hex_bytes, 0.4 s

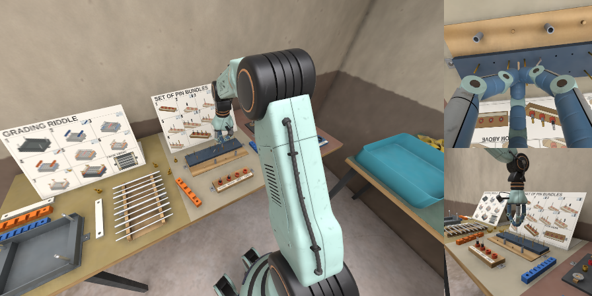R 2 520 572, 0 100 1, -99 0 16, 0, tips 0 -6 146, 7 4 146, -7 4 146. Base. Camera 638, 0 71 71, 100 0 0

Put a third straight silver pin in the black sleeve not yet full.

C5968D80B7EF80270DFFF800800800800800800800800800800800800
